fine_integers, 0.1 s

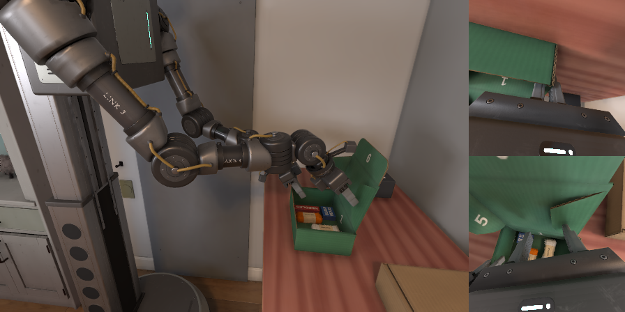R 702 -64 149, 64 20 -74, 31 -95 0, 60. L 622 99 51, 59 -5 -80, 7 100 0, 9. Base. Camera 441 -683 513, -8 92 -38, 100 8 0
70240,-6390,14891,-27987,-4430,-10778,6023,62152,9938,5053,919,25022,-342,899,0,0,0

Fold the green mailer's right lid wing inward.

71255,-6411,14927,-27950,-4458,-10784,6027,62056,9847,5030,1080,24963,-403,613,-1,0,2
